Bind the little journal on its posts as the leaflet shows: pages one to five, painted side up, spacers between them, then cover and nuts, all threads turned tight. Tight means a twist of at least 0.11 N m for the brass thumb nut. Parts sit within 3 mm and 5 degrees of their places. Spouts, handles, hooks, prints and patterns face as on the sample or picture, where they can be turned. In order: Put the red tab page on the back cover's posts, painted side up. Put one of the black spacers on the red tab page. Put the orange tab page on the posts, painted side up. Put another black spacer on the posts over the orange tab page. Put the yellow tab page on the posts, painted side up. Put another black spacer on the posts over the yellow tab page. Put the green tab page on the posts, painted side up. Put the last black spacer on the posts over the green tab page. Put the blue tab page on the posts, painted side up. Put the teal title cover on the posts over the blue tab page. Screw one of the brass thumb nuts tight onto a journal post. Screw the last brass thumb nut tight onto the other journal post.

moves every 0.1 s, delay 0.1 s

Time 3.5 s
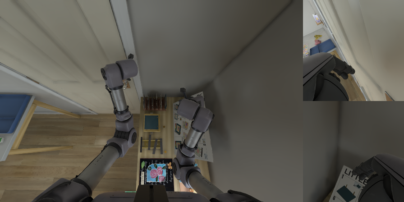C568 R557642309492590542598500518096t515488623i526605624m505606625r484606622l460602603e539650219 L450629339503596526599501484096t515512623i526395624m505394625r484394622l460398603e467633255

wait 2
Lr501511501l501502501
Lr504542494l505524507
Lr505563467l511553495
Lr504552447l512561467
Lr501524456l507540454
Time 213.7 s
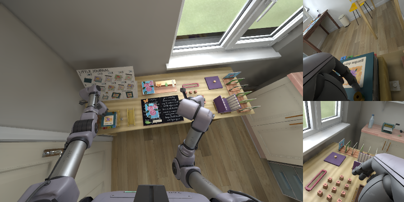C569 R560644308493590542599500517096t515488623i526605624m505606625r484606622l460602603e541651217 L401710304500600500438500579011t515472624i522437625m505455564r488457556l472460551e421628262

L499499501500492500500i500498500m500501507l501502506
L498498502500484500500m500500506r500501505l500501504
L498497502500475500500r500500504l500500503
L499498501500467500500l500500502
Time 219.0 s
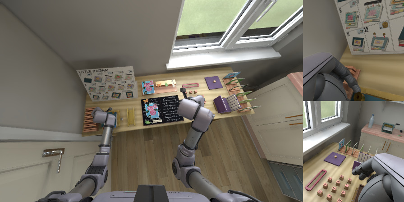C569 R560644308493590542599500517096t515488623i526605624m505606625r484606622l460602603e541651217 L400710303499600499574500433003t514468623i521442624m505457568r489460560l473462555e431653206

L499500501501542499500
L499500502500541499500t503488497m500500497r500499498l500499498
L499500502500542499500
L500500502500542499500
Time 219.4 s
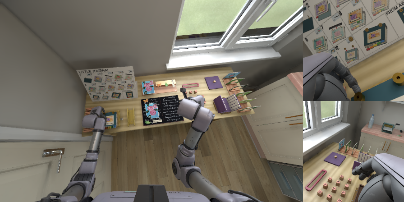C569 R560644308492590542599500517096t515488623i526605624m505606625r484606622l460602603e541651217 L400710303499600500521500402004t514468624i521442624m505457565r488459557l473462553e418649200

L500500501500541499500m500499499r500499499l500499499
L500500501500541498500
L500500501499542498500
L500500501499542499500
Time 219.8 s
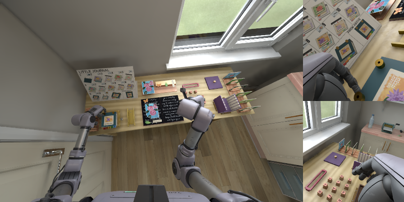C569 R560644308493590542599500517096t515488623i526605624m505606625r484606622l460602603e541651217 L400710304499600500460500408004t514468624i521442624m505456563r488458556l472461551e404643205

L501499501499541499500
L501499501499542499500
L501500501499542498500
L501499501499542498500
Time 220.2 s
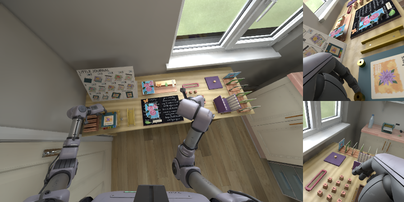C569 R560644308493590542599500517096t515488623i526605624m505606625r484606622l460602603e541651217 L400710304499600501414499449004t514468624i521442624m505456563r488458556l472460551e400640220

L502499500499541499500
L502500500499542500500
L502500500499541500500
L502499500499541500500
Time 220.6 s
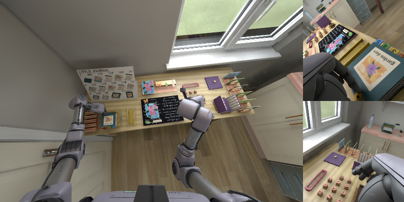C569 R560644308493590542599500517096t515488623i526605624m505606625r484606622l460602603e541651217 L401710304500600501400500509004t514468624i521442624m505456563r488458556l472460551e407637240

L502499499498539500500
L502499499498535500500
L502499499499528500500
L502499499499522500500
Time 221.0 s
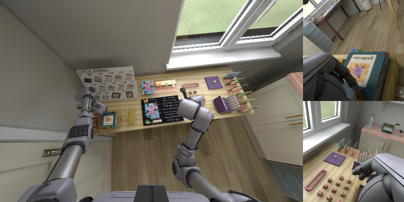C569 R560644308493590542599500517096t515488623i526605624m505606625r484606622l460602603e541651217 L401710304500600501421500562004t514468624i521442624m505456563r488458556l472460551e417630257

L501499499499515501500
L501499500499508501500
hold
Lt504488496i499511496m500499500l500499500
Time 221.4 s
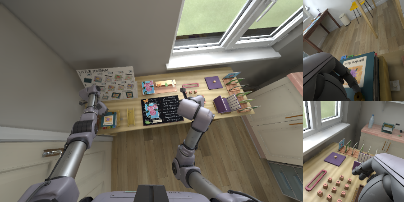C569 R560644308493590542599500517096t515488623i526605624m505606625r484606622l460602603e541651217 L401710304500600500438500579004t514468624i521442624m505456563r488458556l472460551e421628261

L500500500
hold
Lt502491498i499509497
Lt501497499i500503499
Lt500501500i500500499
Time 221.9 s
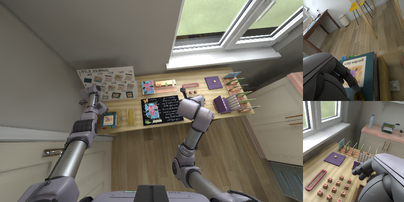C569 R560644308493590542599500517096t515488623i526605624m505606625r484606622l460602603e541651217 L401710304500600500438500579006t515469624i522441625m505455563r488458556l472460551e421628262

Li500499500
Lt500501500
Lt500501500i500499500
Lt500503500i500497500
hold
Li500497500m500501502r500501502l500501502
Li500497500m500502506r500501505l501502505
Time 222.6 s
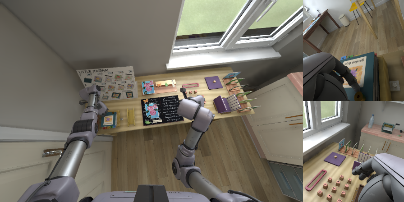C569 R560644308493590542599500517096t515488623i526605624m505606625r484606622l460602603e541651217 L401710304500600500438500579011t514472624i522437625m505455563r488458556l472460551e421628262

L500500500500499500500m500502507r500503506l501502506
L499499501500493500500i500498501m500501507r500502506l500502505
L498498501500484500500m500500505r500501505l500501503
L497497501500475500500t501501501m500500504r500500504l500500502
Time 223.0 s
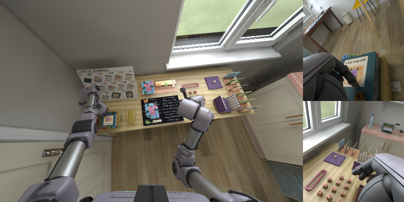C569 R560644308493590542599500517096t515488623i526605624m505606625r484606622l460602603e541651217 L401709304500600500432500574011t514472624i522434625m505457571r489460563l473462558e421628261

L498498501500467499500
L498499501500457500500l500500501
L498500500501450500500
L498500499501446499500
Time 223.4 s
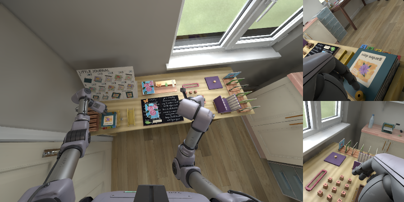C569 R560644308492590542598500517096t515488623i526605624m505606625r484606622l460602603e541652217 L400709305499600500404499527013t515473625i522434626m505457574r489460566l473462559e412633250

L499500499501447499500
L499500500501445499500
L499500499501446499500
L499500499501446499500
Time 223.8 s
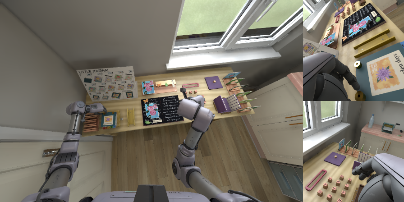C569 R560644308492590542598500517096t515488623i526605624m505606625r484606622l460602603e541652217 L400709304499600499414499449013t515473625i522434626m505457574r489460566l473462559e401639224

L499500500501446500500
L500500499502447500500
L500500499502446501500
L500500499501445501500
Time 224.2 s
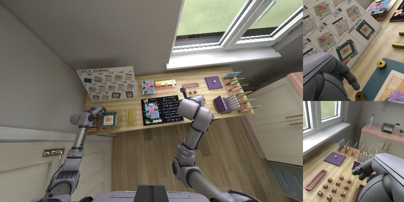C569 R560644308492590542599500517096t515488623i526605624m505606625r484606622l460602603e541651217 L399709304501600499476499403013t515473625i522434626m505457574r489460566l473462559e403643205

L501500500501445501500
L501500499501446502500
L501500499500446502500
L501500499500446501500
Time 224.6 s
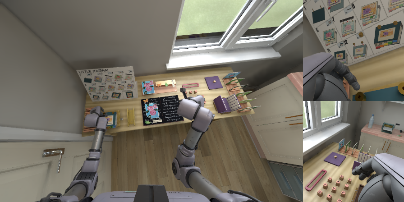C569 R560644308493590542599500517096t515488623i526605624m505606625r484606622l460602603e541651217 L399709303501600500554499416013t515473625i522434626m505457574r489460566l473462559e422651201

L501499500500446501500
L501499500499446501500
L502499500499445501500
L502499500499446501500
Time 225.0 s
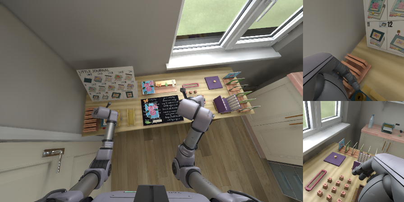C569 R560644308493590542599500517096t515488623i526605624m505606625r484606622l460602603e541651217 L399709303502600501598498482013t515473625i522434626m505457574r489460566l473462559e436653214

L502500500498447501500
L502500501498446501500
L502500502499446501500
L501500501499453500500
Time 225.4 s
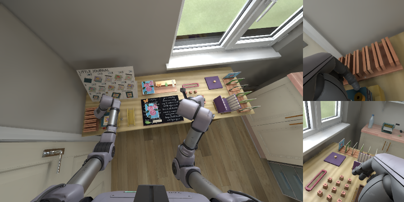C569 R560644308493590542599500517096t515488623i526605624m505606625r484606622l460602603e541651217 L400709303500600501581499558013t515473625i522434626m505457574r489460566l473462559e440648236

L501500500498462500500
L501500500499471500500
L501500501499480499500
L500501500499489499500
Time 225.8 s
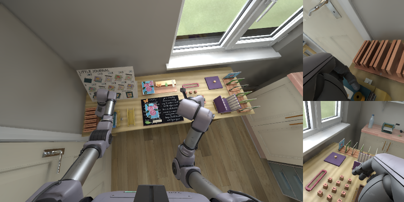C569 R560644308493590542599500517096t515488623i526605624m505606625r484606622l460602603e541652217 L401709303500600501541500591013t515473625i522434626m505457574r489460566l473462559e436640251

hold
L500500500500500500500
hold
Lt500497500i500503500
Lt500494500i500506500
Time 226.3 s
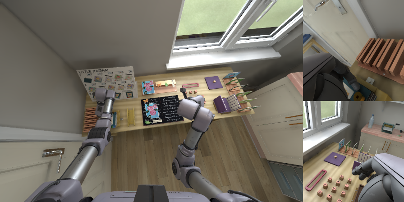C569 R560644308493590542599500517096t515488623i526605624m505606625r484606622l460602603e541651217 L401709303500600500535500593013t515473625i522434626m505457574r489460566l473462559e435638254

L500501500t500494500
Lt500494500i500506500
Lt500499500
Lt500493498i499507498r500500499
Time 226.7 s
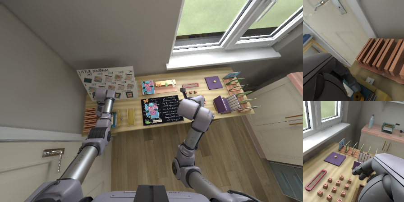C569 R560644308493590542599500517096t515488623i526605624m505606625r484606622l460602603e541651217 L401710303500600500536500593005t515468625i522439626m505457574r489460566l473462559e435638254

Lt501487496i499513495m500500497r500500497l500500498
Lt502482494i499517493
L501500500500501500500i499516493m500500497r500500497l500500497
L501500500500505500500t503481494i498517493m500500497r500500497
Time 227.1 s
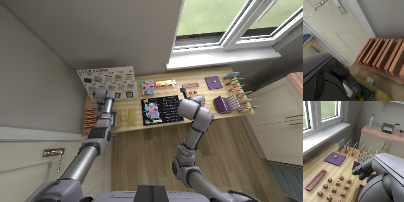C569 R560644308493590542599500517096t515488623i526605624m505606625r484606622l460602603e541651217 L401710303500600500536500593003t514467625i521441626m505457572r489460563l473462558e435638254

L500500500500511500500t504485495i499515494m500500497l500500498
L499500499500518500500t503490497i499509497m500500497r500500497l500500498
L499500499500525500500i499508497m500500497r500499497l500500498
L500500499500531500500m500500497l500500498
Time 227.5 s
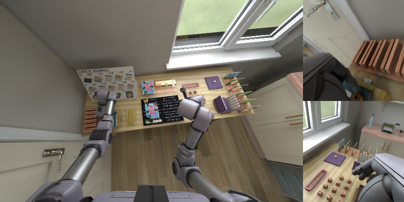C569 R560644308493590542599500517096t515488623i526605624m505606625r484606622l460602603e541651217 L401710303500600500550500586002t514467624i521442626m505457568r489460560l473462555e437641250

L500500499501537500500i499510497m500500497r500499498l500499498
L499500499501539500500t503488497i499513496m500500497r500499498l500499498
L499500499500541501500t503486496i499514495m500499498l500499498
L499500500500542501500t503484495i499516494r500499499
